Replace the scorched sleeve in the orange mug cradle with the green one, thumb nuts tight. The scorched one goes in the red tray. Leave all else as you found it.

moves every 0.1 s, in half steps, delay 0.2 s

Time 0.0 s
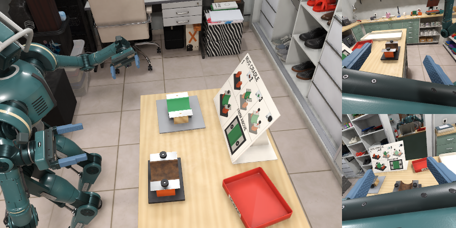C543 R420652395595507530530504405110e353722371 L432682520518508402407533486110e362715596

hold
B501499501
B503495505
B505489510
B508484515
B511479520
B514474524
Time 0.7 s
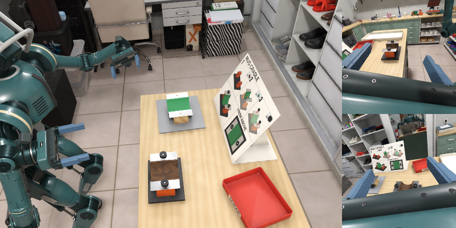C543 R422652395595507532531504405110e356722369 L433682519519508402407533484110e362715595

B515471527
B517468530
B518466532
B520463534
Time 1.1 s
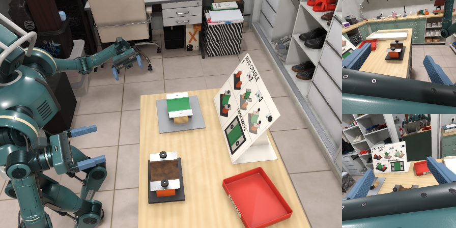C543 R434652392592507538538504407110e370722362 L436682517526508404408533478110e360715588

B521463535
B521463536
B520463535
B518465533
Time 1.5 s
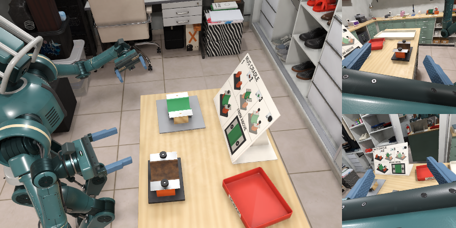C543 R452652389588507547546504412110e391722354 L442682514535508407411533469110e359715577

B517467531
B516470528
B514474525
B512478521
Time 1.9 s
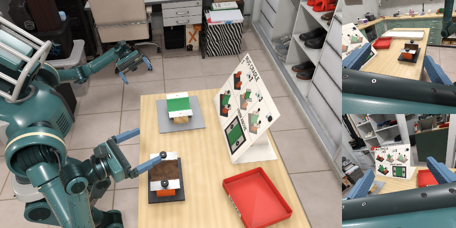C543 R470652389583507555555504417110e412722347 L447682512544508410414533461110e359715567

B509483516
B506488511
B503494506
hold
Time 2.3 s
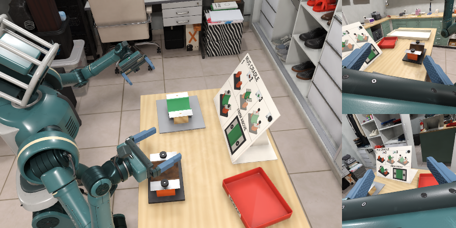C543 R482652390579507560560504420110e427722344 L451682511549508413417533455110e359715560

hold
hold
hold
hold
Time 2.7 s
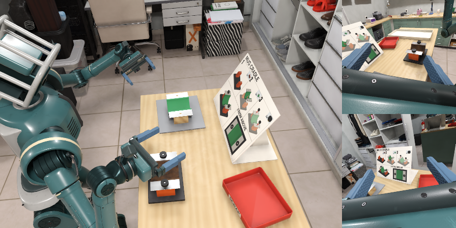C543 R483652390579507561561504421110e429722344 L452682511550508414417533454110e359715559

R501500503
R501502507503498504500
R501504516504496509500
R502506526505492512500e512490502
R502506535507490517500e519488503
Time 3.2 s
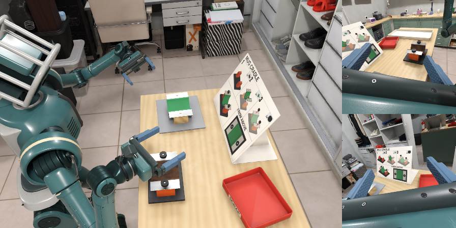C543 R483653391578507562561505421110e429722344 L452682511550508414417533454110e359715559

R500510543509488522500e521484504
R498514551510488528500e523482503
R497518557510488532500e526480502
R496522561508490536500e528474503
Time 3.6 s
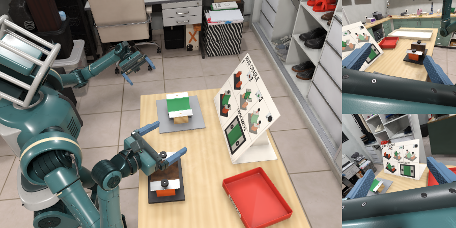C543 R484654398573513567565517426110e432719344 L452682511550508414417533454110e359715559

R495526563507490542500e529470501
R492530563507492547500e529468501
R490538562504496549500e529466501
R488542557500500552500e527464500
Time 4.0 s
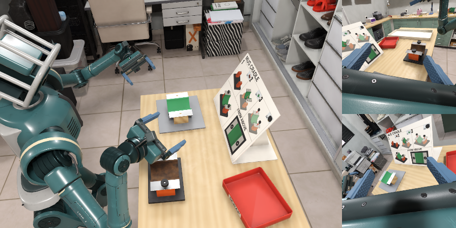C543 R483659410562527574563539433110e438714345 L452682511550508414417533454110e359715559

R486548553498504555500
R485552546495510558500
R485556537492516559500e522456496
R486560527490522558500e517454493
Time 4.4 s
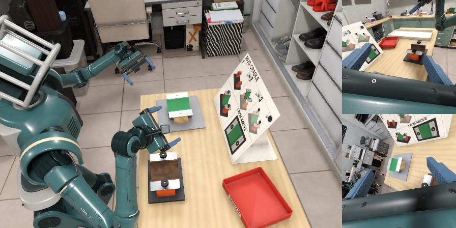C543 R480667422548547574544560434110e444706345 L452682511550508414417533454110e359715559

R485564515487530556500e514456491
R488564505483536554500e513456493
R491562495482540552500e509458491
R491564486481544549500e506460492
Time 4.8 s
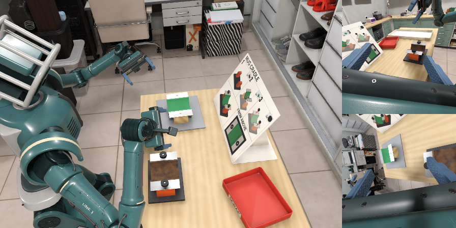C543 R477680429534570563505566425110e448697344 L452682511550508414417533454110e359715559

R491562478480546544500e505464494
R492558471479550541500e503464490
R493552465479552536500e499464488
R495548461479552532500e496468487
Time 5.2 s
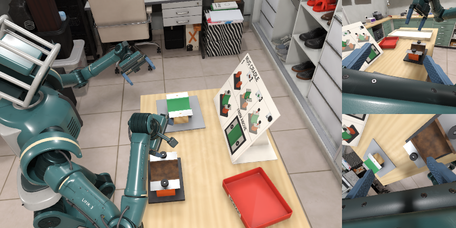C543 R475694426523587543460548422110e449689343 L452682511550508414417533454110e359715559

R494544459479550527500e495472488
R494540459481548524500e497476494
R494534459481544519500e497480494
R495530461482540518500e496482491
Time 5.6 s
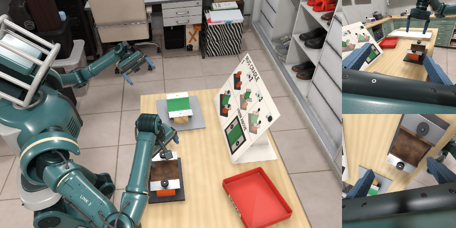C543 R474704418513597522425524439110e449682340 L452682511550508414417533455110e359714559

R495524466485536515500e494484490
R495520470487530511500e495488493
R494514477489524508500e497490496
R496510482493518505500e496492495
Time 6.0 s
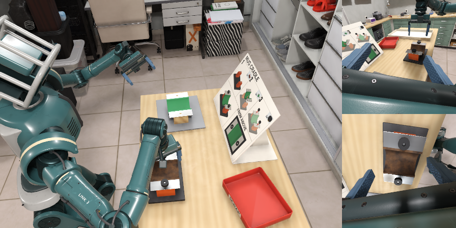C543 R473711410504600507408506463110e448678338 L452682511550508414417533454110e359715559

R497506487494512503500
R499504493497506501500
hold
R500500500500500500500
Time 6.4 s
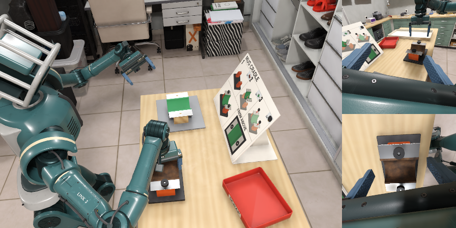C543 R472713406500600501403500476110e447677337 L452682511550508414417533455110e359714559

hold
hold
R501526494500500500460
R502552488500500500460
R502562488500500500460
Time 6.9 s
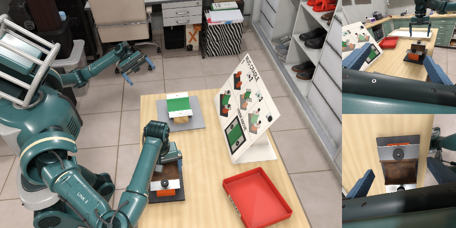C543 R472713406500600500403500477109e447677337 L452682511550508414417533454110e359714559

R502552492500500500460
R501538498500500500460
R500526500500500500468
R500514500
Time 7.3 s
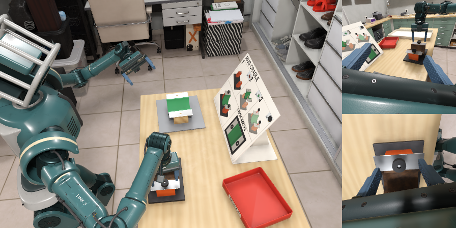C543 R473725404500600500403500477073e444679335 L452682511550508414417533454110e359714559

R500506500
hold
hold
R500500500500500500460
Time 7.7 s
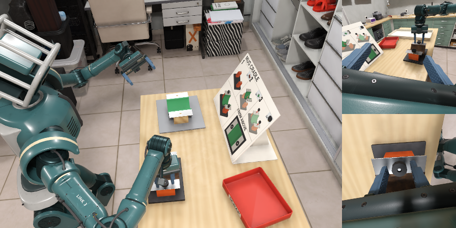C543 R473728404500600500403500477046e444680335 L452682511550508414417533454110e359714559

R500500500500500500460
R500500500500500500463
hold
hold
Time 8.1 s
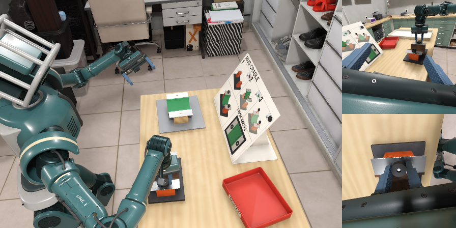C543 R472728404500600500403500477029e444680335 L452682511550508414417533454110e359714559

hold
R501500498500492500500
R501500498500452500500
R501498498501408498500
R500498500501384498500
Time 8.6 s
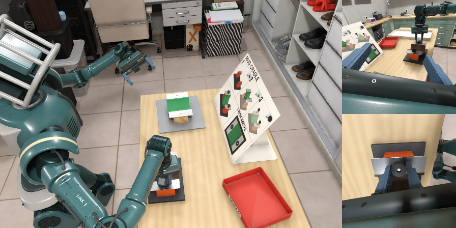C543 R472728404499600500404499471028e444680335 L452682511550508414417533454110e359714559

R500498500501380498500
R500498500501378498500
R500498500501378498500e499492497
R502498501503380499500
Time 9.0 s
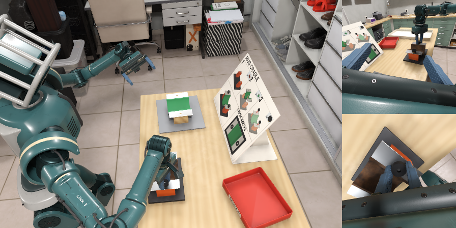C543 R472728404500600500456499410028e444680335 L452682511550508414417533454110e359714559

R502498501503380499500
R502498501503380499500
R502498501503380499500
R502498501503380499500
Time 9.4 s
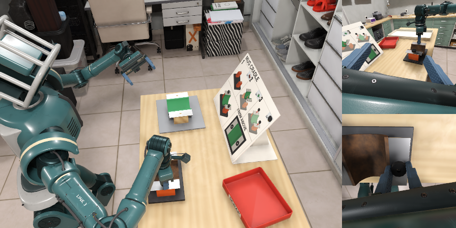C543 R472728403500600499540500408028e444680334 L452682511550508414417533454110e359715559

R501498503502380501500
R501498503502380501500
R501498503502378501500e499494497
R499498502502380501500
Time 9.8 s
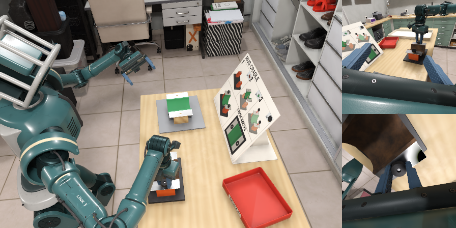C543 R472728403500600499596500472028e444680334 L452682511550508414417533455110e359715559

R499498502502380501500
R499498502502378501500
R499498502502380501500
R499498502502380501500
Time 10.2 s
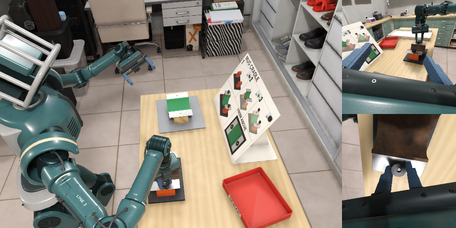C543 R473728403500600499583500555028e444679334 L452682511550508414417533454110e359715559

R499498502502380501500
R497498501500378500500
R497498501500380500500e499494497
R497498501500380500500
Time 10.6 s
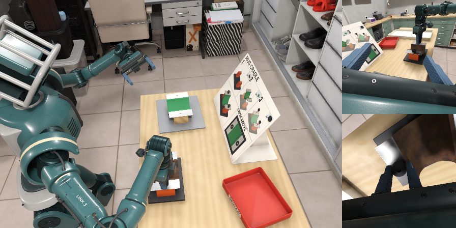C543 R473728403500600500511500599028e444680334 L452682511550508414417533454110e359715559

R497498501500388500500
R498498499500426500500
hold
hold
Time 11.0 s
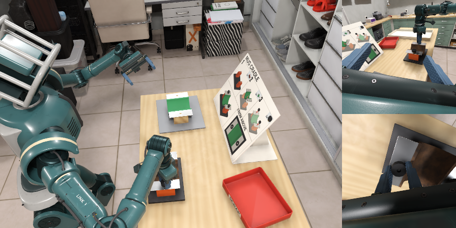C543 R473728404500600500435500576028e444679334 L452682511550508414417533454110e359715559

hold
R498498499500500500510
hold
hold
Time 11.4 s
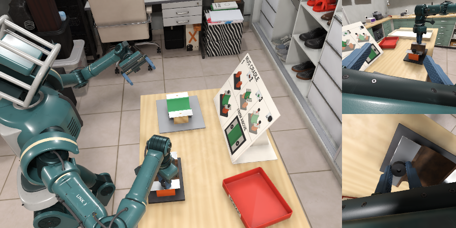C543 R473728404500600500431500573029e444679334 L452682511550508414417533454110e359715559

hold
R500502500500526500500
R500500500500572500500
R500500500500606500500
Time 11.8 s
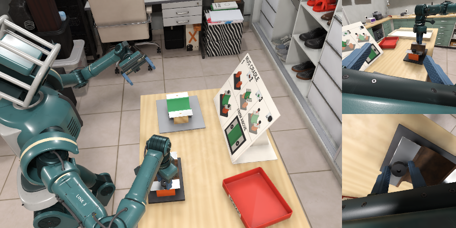C543 R472727404500600500433500574038e444679334 L452682511550508414417533454110e359715559

R500500500500618500500
R500500500500618500500
R500500500500620500500e499494497
R500500500500620500500
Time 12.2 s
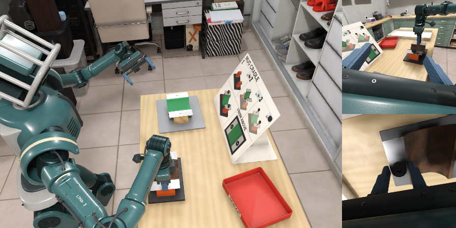C543 R472727403500600500501500600038e444680334 L452682511550508414417533454110e359715559

R500500500500620500500
R500500500500618500500
R500500500500618500500
R500500500500620500500
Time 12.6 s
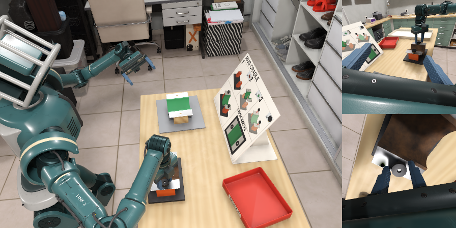C543 R472727404500600500577500564038e444679334 L452682511550508414417533454110e359715559

R500500500500620500500
R500500500500618500500
R500500500500620500500e500496500
R500500500500620500500
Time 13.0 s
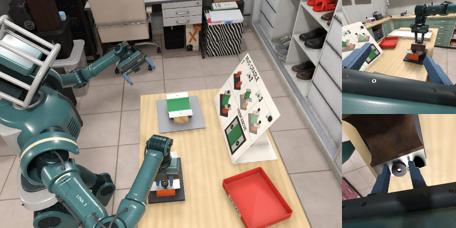C543 R472727403500600500599500483038e444680334 L452682511550508414417533454110e359715559

R500498500500618500500
R500500500500620500500
R500500500500620500500
R500500500500620500500
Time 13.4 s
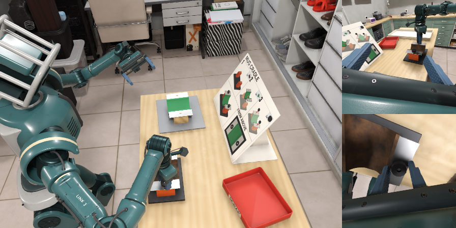C543 R472727403500600500551500414038e444680334 L452682511550508414417533454110e359715559

R500500500500618500500
R500500500500620500500e503494504
R500500500499620502500
R500500500499618502500
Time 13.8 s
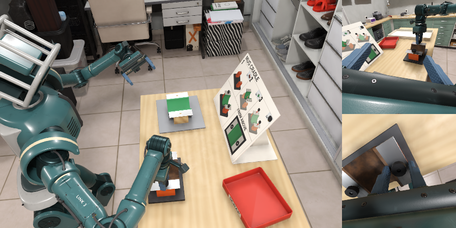C543 R472727403500600500467500405038e443680334 L452682511550508414417533454110e359715559

R500500500500618500500
R500500500500594500500
R500500500500548500500
hold
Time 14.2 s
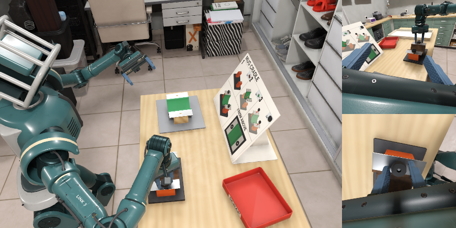C543 R472727404500600500408500462038e444680334 L452682511550508414417533454110e359715559

hold
R500500500500500500462
hold
hold
hold
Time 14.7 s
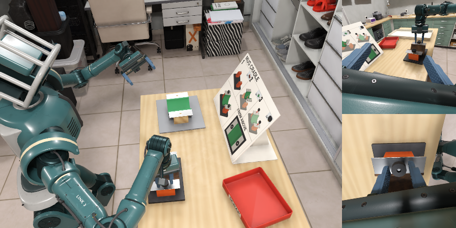C543 R472727404500600500404500473038e444680334 L452682511550508414417533454110e359715559

R500500500500492500500
R500500500500452500500
R500500500500408500500
R500500500500384500500
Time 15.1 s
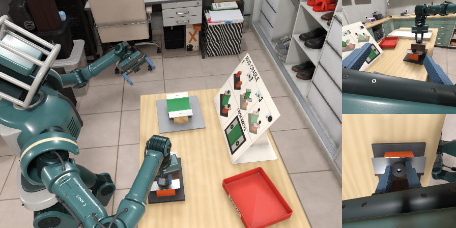C543 R473727404500600500404500471027e444680334 L452682511550508414417533454110e359715559

R500500500500380500500
R500500500500380500500e499494497
R500500500500380500500
R500500500500380500500
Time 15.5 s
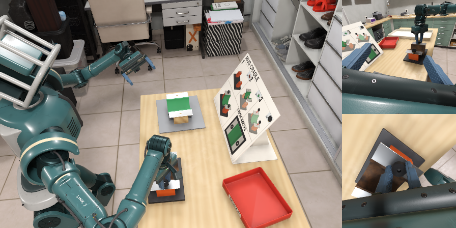C543 R473727404500600500449500414027e444680334 L452682511550508414417533454110e359715559

R500500500500382500500
R500500500500382500500
R500500500501380498500
R500500500503378499500
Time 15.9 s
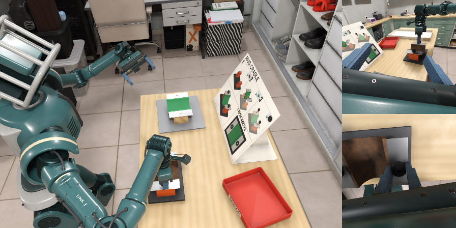C543 R473727403500600500532500405027e444680334 L452682511550508414417533454110e359715559

R500500500500382500500
R500500500500382500500e503494504
R500500500500380500500
R500500500500382500500
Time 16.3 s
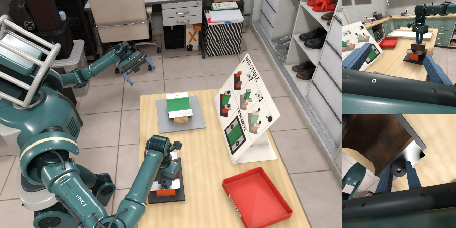C543 R473727404500600500593500463027e444680334 L452682511550508414417533454110e359715559

R500500500500382500500
R500500500500382500500
R500500500500378500500
R500500500502380501500
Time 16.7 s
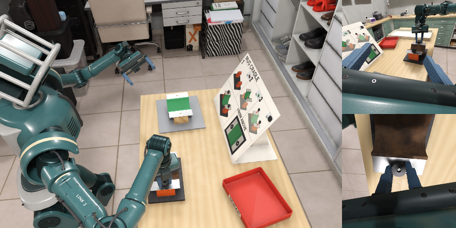C543 R473727403500600500589500547027e444679334 L452682511550508414417533454110e359715559

R500500500502380501500
R500500500500382500500e502492501
R500500500501380498500
R500500500500380500500
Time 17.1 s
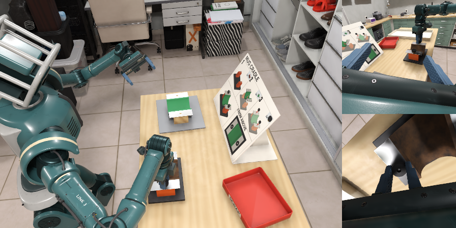C543 R473727403500600500522500598027e444680334 L452682511550508414417533454110e359715559

R500500500500386500500
R500500500500428500500
R500500500500472500500
hold
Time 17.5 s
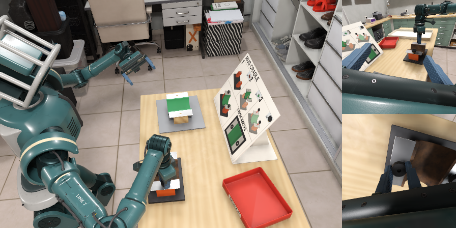C543 R473727403500600500441500581027e444679334 L452682511550508414417533454110e359715559

hold
R500500500500500500511
hold
hold
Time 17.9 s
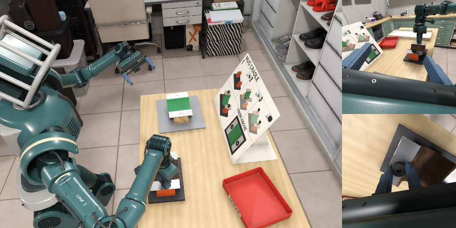C543 R473727403500600500431500573027e444679334 L452682511550508414417533454110e359715559

hold
R500500500500508500500
R500500500500548500500
R500500500500592500500
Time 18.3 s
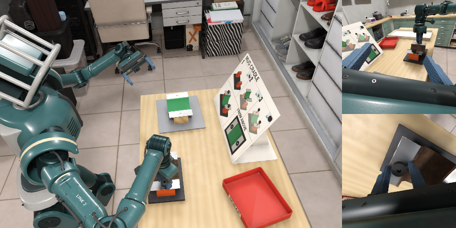C543 R473727404500600500431500573038e444679334 L452682511550508414417533454110e359715559

R500500500500614500500
R500500500500620500500
R500500500500622500500
R500500500500620500500e500496500
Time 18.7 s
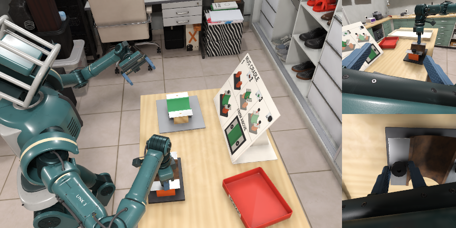C543 R473727403500600500479500598038e444679334 L452682511550508414417533454110e359715559

R500500500500618500500
R500500500500620500500
R500500500500620500500
R500500500500618500500
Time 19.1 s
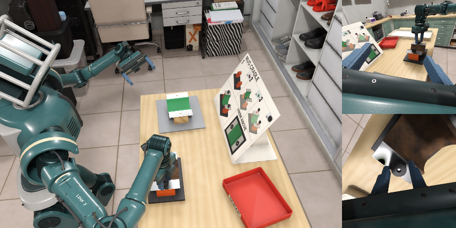C543 R473727404500600500561500579038e444679334 L452682511550508414417533454110e359715559

R500500500500620500500
R500500500500620500500
R500500500500620500500e500496500
R500500500500620500500
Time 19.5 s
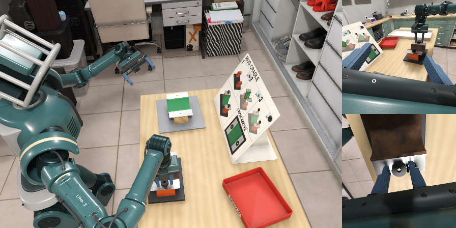C543 R472727403500600500600500505038e444680334 L452682511550508414417533454110e359715559

R500498500500618500500
R500500500500618500500
R500500500500618500500
R500500500500620500500
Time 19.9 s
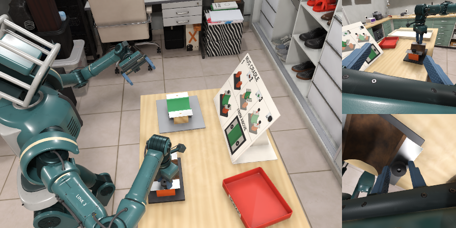C543 R472727403500600500568500427038e444680334 L452682511550508414417533454110e359715559

R500500500499620502500e502496501
R500500500499620502500
R500500500500618500500
R500500500500618500500
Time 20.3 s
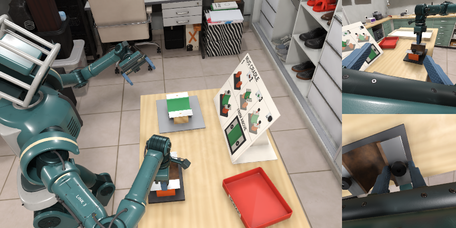C543 R472727403500600500488500401038e444680334 L452682511550508414417533454110e359715559

R500500500500620500500
R500500500499612502500
R500500500499572502500
hold
